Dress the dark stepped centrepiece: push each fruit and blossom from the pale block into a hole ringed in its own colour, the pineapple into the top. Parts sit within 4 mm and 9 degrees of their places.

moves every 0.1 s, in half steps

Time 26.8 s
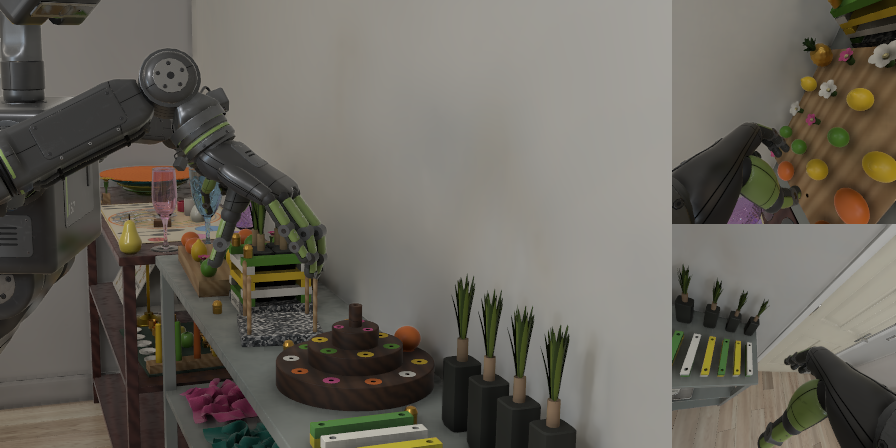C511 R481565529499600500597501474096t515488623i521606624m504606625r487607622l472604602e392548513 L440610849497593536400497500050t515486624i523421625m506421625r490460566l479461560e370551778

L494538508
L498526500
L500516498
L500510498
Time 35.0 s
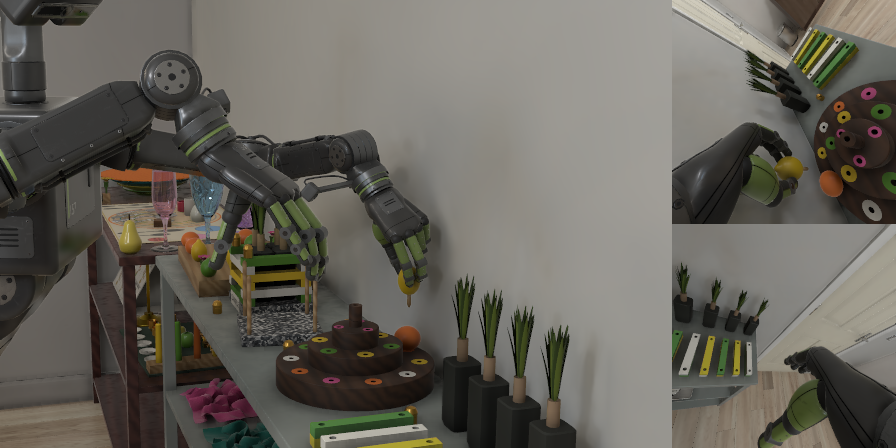C511 R481566529499600500597501474096t515488623i521606624m504606625r487607622l472604602e392548513 L534600656531593517461496592028t515474624i524432625m505432625r490457556l478458551e464566727

L527554456500510498500
L516550476
L506540492
L500528500
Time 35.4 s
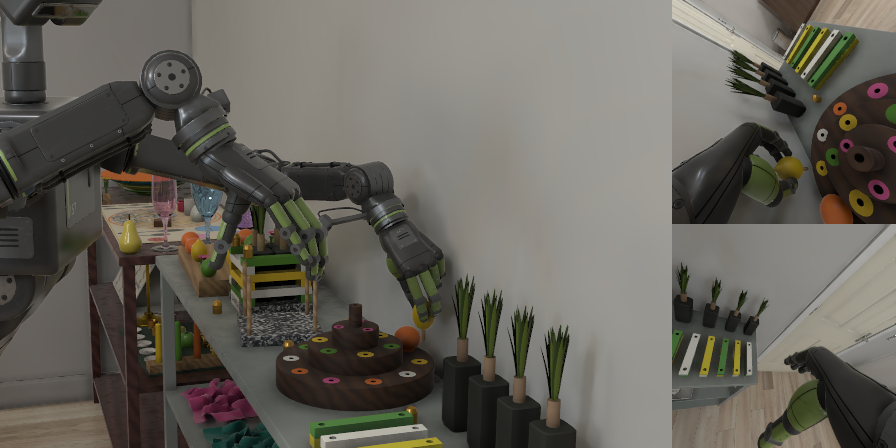C511 R481566528499600500597501474096t515488623i521606624m504606625r487607622l472604602e392548513 L539611649532593516466496594028t515474624i524432625m505432625r490457556l478458551e465571718

L498516502
L498510502
hold
hold
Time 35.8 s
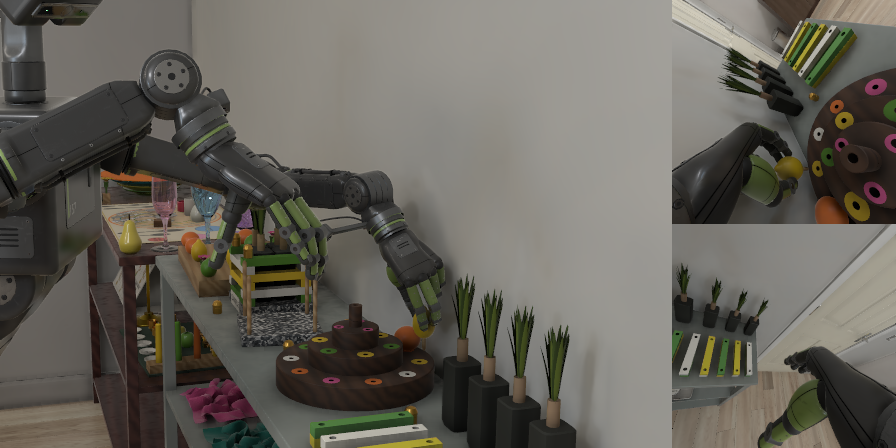C511 R481565529499600500597501474096t515488623i521606624m504606625r487607622l472604602e392548513 L539614649533593516466496594028t515474624i524432625m505432625r490457556l478458551e465572718

L498498504
hold
hold
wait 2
L496496504
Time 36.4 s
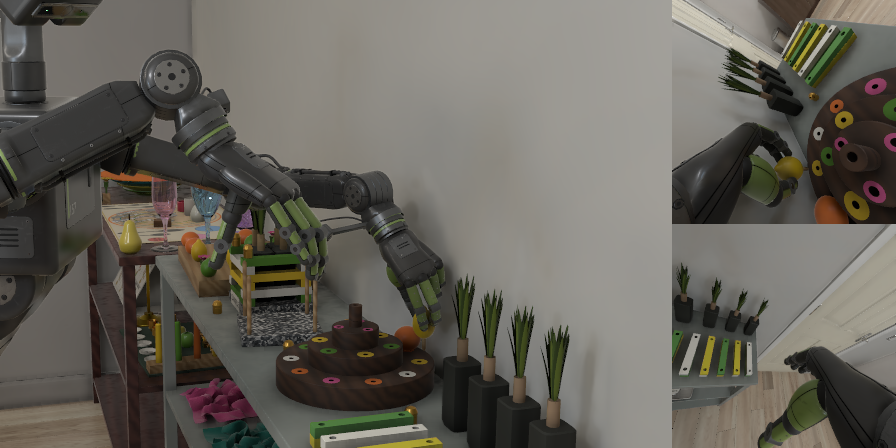C511 R481565529499600500597501474096t515488623i521606624m504606625r487607622l472604602e392548513 L539614649533593516465496594028t515474624i524432625m505432625r490457556l478458551e464572718

hold
hold
hold
L498500502
L494504502t502474491i498513496m501511496
